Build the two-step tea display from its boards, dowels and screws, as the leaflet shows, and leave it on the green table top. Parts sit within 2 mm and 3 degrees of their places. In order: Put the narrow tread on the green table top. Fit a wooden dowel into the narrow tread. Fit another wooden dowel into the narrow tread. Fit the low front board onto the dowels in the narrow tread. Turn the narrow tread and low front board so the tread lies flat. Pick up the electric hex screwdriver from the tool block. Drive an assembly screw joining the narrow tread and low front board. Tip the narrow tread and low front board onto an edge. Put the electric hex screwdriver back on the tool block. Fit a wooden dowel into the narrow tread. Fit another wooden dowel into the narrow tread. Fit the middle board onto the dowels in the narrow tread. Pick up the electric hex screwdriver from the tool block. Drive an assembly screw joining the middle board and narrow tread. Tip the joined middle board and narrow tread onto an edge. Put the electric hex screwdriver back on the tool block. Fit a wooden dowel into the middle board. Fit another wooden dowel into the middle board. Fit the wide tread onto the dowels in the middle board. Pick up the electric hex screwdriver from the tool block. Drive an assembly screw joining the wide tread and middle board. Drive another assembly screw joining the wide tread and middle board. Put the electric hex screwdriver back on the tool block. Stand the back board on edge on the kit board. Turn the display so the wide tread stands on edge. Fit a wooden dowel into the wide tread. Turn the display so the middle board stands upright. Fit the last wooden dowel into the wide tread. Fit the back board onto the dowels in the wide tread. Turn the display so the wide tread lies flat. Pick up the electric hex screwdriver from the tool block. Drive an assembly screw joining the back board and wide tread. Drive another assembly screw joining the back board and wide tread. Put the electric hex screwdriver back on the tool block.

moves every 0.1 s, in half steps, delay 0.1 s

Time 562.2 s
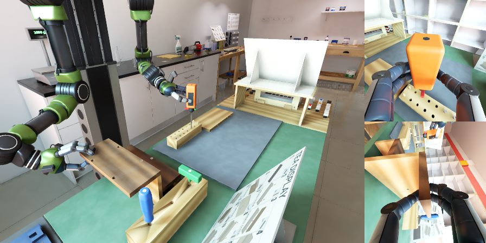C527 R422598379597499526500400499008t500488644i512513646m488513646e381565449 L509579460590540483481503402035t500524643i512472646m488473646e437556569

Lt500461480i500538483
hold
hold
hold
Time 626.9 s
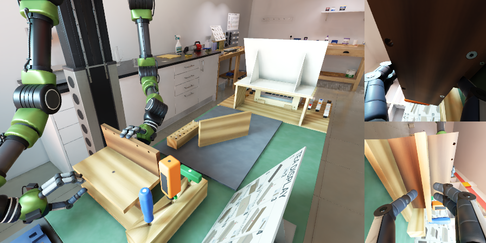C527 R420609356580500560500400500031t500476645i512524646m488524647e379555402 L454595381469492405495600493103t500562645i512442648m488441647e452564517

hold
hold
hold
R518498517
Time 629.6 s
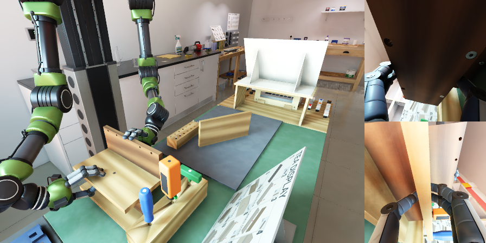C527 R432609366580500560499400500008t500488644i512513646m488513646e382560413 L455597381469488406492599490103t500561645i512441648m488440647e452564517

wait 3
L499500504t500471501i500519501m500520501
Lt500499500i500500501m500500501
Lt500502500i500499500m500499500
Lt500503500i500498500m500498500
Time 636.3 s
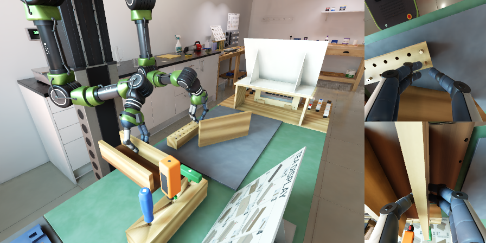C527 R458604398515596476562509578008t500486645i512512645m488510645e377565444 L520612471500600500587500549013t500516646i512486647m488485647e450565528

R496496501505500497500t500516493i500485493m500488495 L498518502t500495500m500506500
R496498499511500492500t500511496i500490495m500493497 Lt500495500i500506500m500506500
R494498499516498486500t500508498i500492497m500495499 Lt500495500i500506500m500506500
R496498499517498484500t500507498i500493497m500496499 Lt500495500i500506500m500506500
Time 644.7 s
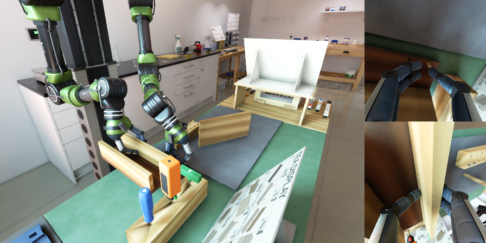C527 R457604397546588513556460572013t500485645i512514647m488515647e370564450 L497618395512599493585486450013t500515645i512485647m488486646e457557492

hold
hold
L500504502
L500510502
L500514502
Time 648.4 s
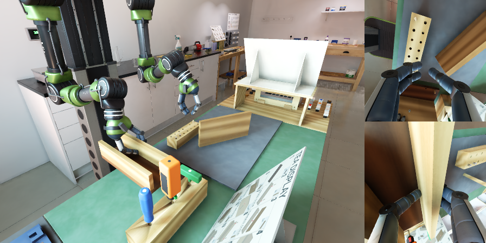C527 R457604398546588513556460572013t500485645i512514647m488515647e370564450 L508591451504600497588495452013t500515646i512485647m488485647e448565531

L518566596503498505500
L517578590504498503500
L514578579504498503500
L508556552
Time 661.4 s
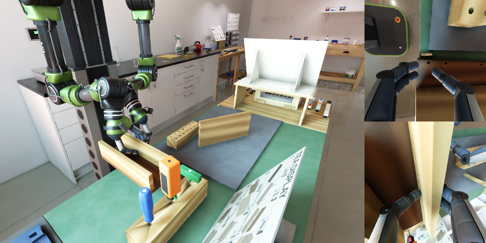C527 R457604398546588513556460572013t500484645i512513647m488515647e371564450 L455617431511599491576486436024t500521646i512479646m488480647e449565533

Li500504500m500505500
Lt500499500i500501500m500501500
Lt500492497i500506498m500507498
Lt500499500i500503500m500502500
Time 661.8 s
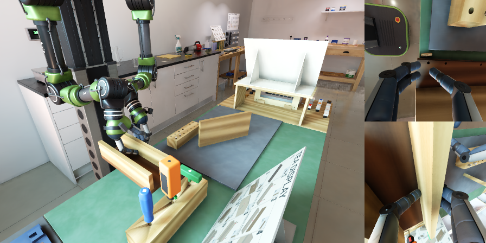C527 R457604398546588513556460572013t500484645i512513647m488515647e371564450 L455617431511599491576486436016t500517646i512483646m488484647e449565533

Lt500493498i500504499m500505499
Lt500503501i500500501m500499501
hold
hold
L500500502
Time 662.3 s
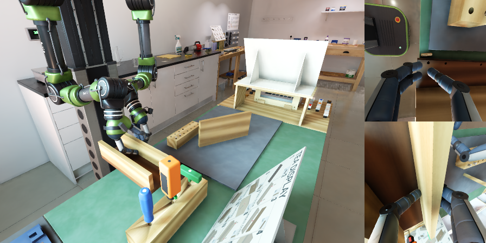C527 R457604398546588513556460572013t500484645i512513647m488515647e371564450 L455617431511599491576486436010t500514645i512486646m488487647e449565533

L498502502m500499500
L498504502
hold
hold
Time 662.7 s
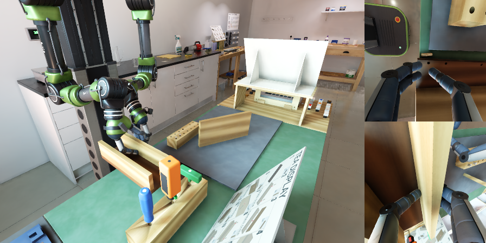C527 R457604398546588513556460572013t500484645i512513647m488515647e371564450 L455617431511599491576486436013t500516645i512486646m488486647e449565533

hold
L500504502
L500510502
L499516504
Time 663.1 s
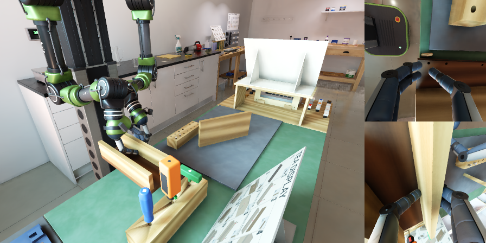C527 R457604398546588513556460572013t500484645i512513647m488515647e371564450 L455618431511599491576486436013t500516645i512486646m488486647e449565533

L499518504
L499518504
L498518502
L498518502
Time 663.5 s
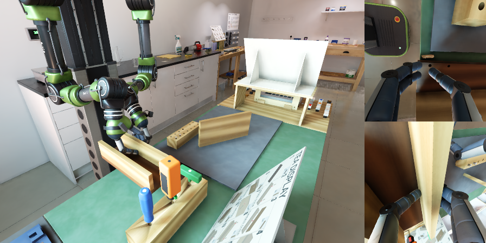C527 R457604398546588513556460572013t500484645i512513647m488515647e371564450 L455622431511599491576486436013t500516645i512486646m488486647e449565533

L498516502
L499512504
hold
hold
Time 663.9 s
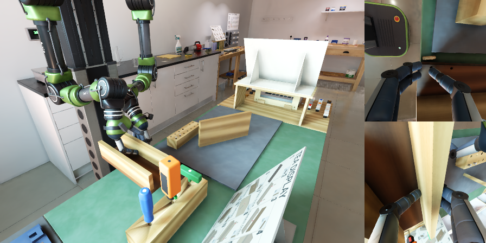C527 R457604398546588513556460572013t500484645i512513647m488515647e371564450 L455624432511599491575486436013t500516645i512486646m488486647e449565533

hold
Lt500504500i500496500m500496500
Lt500507500i500493500m500493500
Li500494500m500494500
Lt500503500
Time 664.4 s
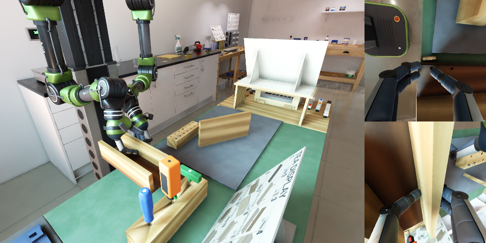C527 R457604398546588513556460572013t500484645i512513647m488515647e371564450 L455624432511599491576486436022t500520645i512481646m488481647e449565533

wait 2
L498496502
L500484502
L500470500
L500462500
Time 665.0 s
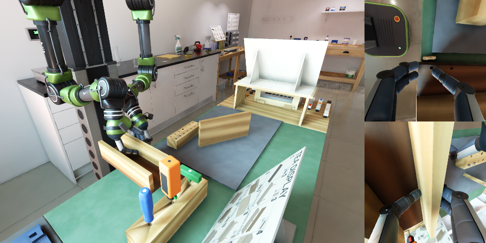C527 R457604398546588513556460572013t500484645i512513647m488515647e371564450 L455623432511599491575486436026t500522645i512479647m488479647e449565533

L500460500
L500472502
hold
hold
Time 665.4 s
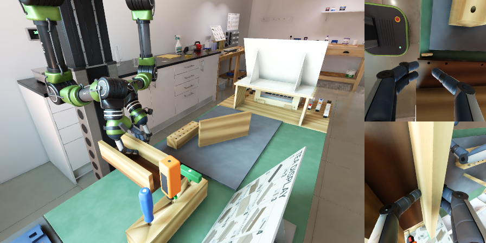C527 R457604398546588513556460572013t500484645i512513647m488515647e371564450 L455617431511599491576486436026t500522645i512479647m488479647e449565533

Lt500496500i500504500m500505500
Li500505500
L500500502t500495500i500505500m500506500
Lt500496499i500503499m500504499
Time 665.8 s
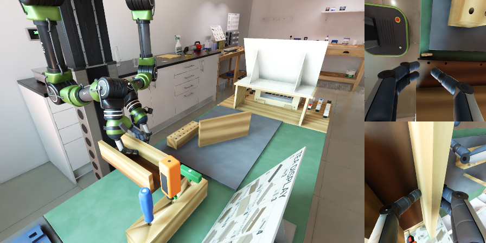C527 R457604398546588513556460572013t500484645i512513647m488515647e371564450 L455617431511599491576486436019t500519645i512483647m488483647e449565533

Lt500483493i500513495m500513495
Lt500495498i500505498m500505498
Lt500488495i500510497m500511496
Lt500508504i500495503m500494503
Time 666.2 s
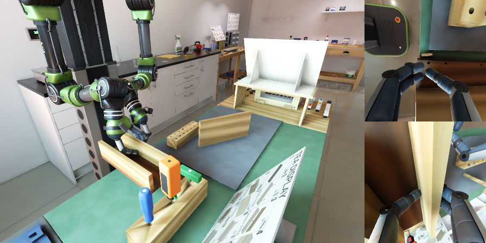C527 R457604398546588513556460572013t500484645i512513647m488515647e371564450 L455617431511599491576486436000t500508641i512491644m488492644e449565533

Li500494503m500493503
hold
hold
L500502502
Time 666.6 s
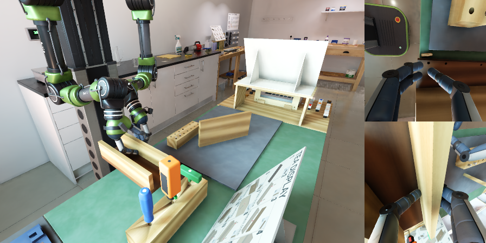C527 R457604398546588513556460572013t500484645i512513647m488515647e371564450 L455617431511599491576486436010t500514645i512487646m488487646e449565533

hold
L500502502
hold
hold
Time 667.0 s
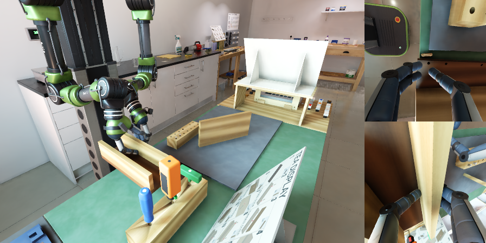C527 R457604398546588513556460572013t500484645i512513647m488515647e371564450 L455617431511599491576486436012t500515645i512486646m488486647e449565533

hold
L498506502
L498512502
L498516502
L500516502
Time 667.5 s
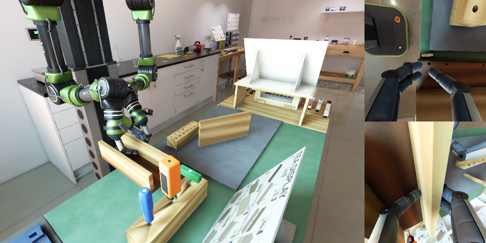C527 R457604398546588513556460572013t500484645i512513647m488515647e371564450 L455619431511599491576486436012t500515645i512486646m488486647e449565533

L500516502
L499518504
L497518504
L497518504
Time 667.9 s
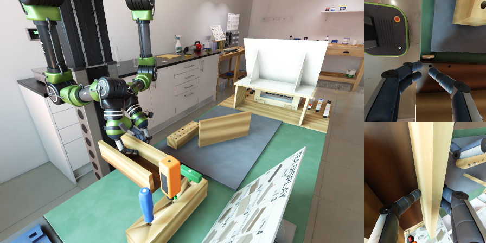C527 R457604398546588513556460572013t500484645i512513647m488515647e371564450 L455622431511599491576486436012t500515645i512486646m488486647e449565533

hold
hold
hold
L509490505503508505500t500504500i500496500m500496500
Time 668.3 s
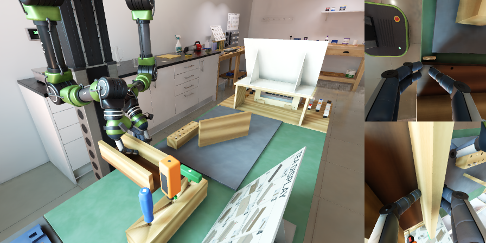C527 R457604398546588513556460572013t500484645i512513647m488515647e371564450 L455624432511599491576486436012t500515645i512486646m488486647e449565533

L521484511509514509500t500513500i500487500m500487500
L534490517514522514500
L539500520516526515500
L530506515510520512500
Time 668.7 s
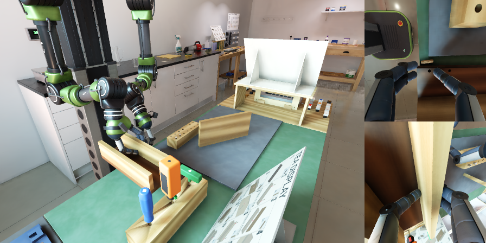C527 R457604398546588513556460572013t500484645i512513647m488515647e371564450 L459623434504600496570495428034t500526645i512475647m488475647e449565534

hold
L504500503502504502500
hold
hold
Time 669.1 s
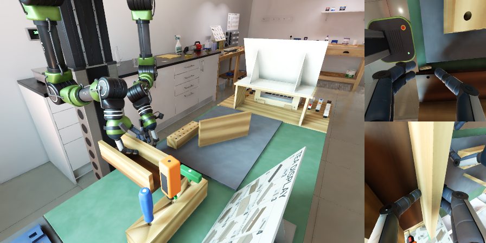C527 R457604398546588513556460572013t500484645i512513647m488515647e371564450 L462623435500600500564500423038t500528645i512473647m488473647e449565534

hold
hold
L498508502
L498518500498498500500
L498524500
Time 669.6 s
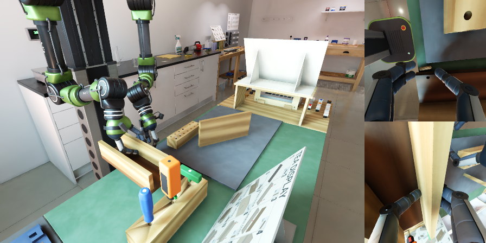C527 R457604398546588513556460572013t500484645i512513647m488515647e371564450 L462624435500600500564500423038t500528645i512473647m488473647e449565534

L498522500
L498518500500498500500
L498516502
L500510502
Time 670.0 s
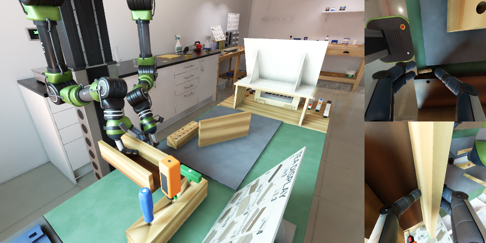C527 R457604398546588513556460572013t500484645i512513647m488515647e371564450 L462629434500600500566500424038t500528645i512473647m488473647e449565534

L500504502
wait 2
Lt500496500i500505500m500505500
hold
Lt500496500i500505500m500505500
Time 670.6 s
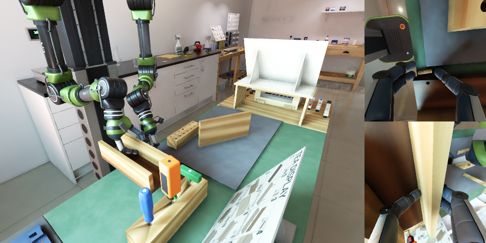C527 R457604398546588513556460572013t500484645i512513647m488515647e371564450 L462629434500600500566500425036t500527645i512474646m488474647e449565534

Lt500496500i500500499m500505500
Lt500496500i500500499m500505500
Lt500496500
Lt500498500m500501499
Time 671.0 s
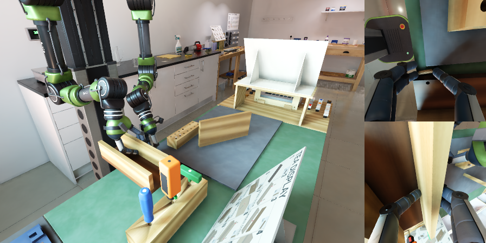C527 R457604398546588513556460572013t500484645i512513647m488515647e371564450 L462629434500600499566500425029t500523645i512475646m488480647e449565534

Lt500498499i500502500m500503499
Lt500496498i500504499m500505498
Lt500496499i500503500
Lm500505499
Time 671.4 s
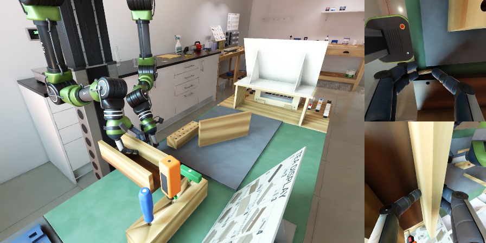C527 R457604398546588513556460572013t500484645i512513647m488515647e371564450 L462629434500600500566500425026t500521645i512477646m488480647e449565534

Li500501500
Li500502500m500506499
hold
Lt500497500
hold
hold
Lt500496499i500501500m500507498
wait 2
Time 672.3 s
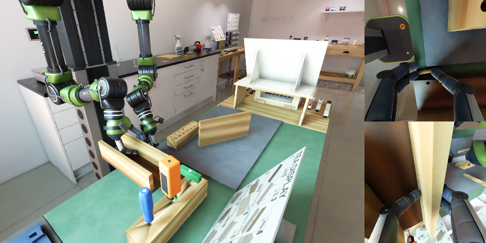C527 R457604398546588513556460572013t500484645i512513647m488515647e371564450 L462629434500600500566500425023t500520645i512481646m488480647e449565534

hold
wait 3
L500496502
L500490502
L502486502
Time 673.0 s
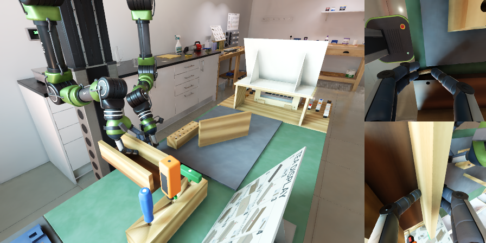C527 R457604398546588513556460572013t500484645i512513647m488515647e371564450 L462629434500600500566500425022t500520645i512481646m488481647e449565534

L505484505t500497499i500501500m500505499
L515488506t500497500m500501500
L523492510t500498500i500502500
L527494510t500503501i500500501m500495501
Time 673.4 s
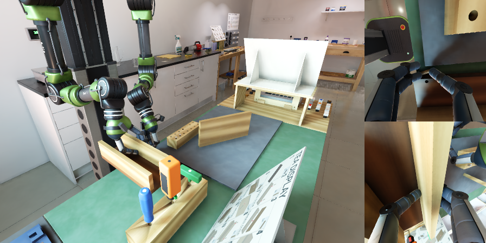C527 R457604398546588513556460572013t500484645i512513647m488515647e371564450 L463626435500600500566500425014t500516644i512482646m488487645e449565534

L529494510t500504501i500500501
L529494510
L529496510
L519496507
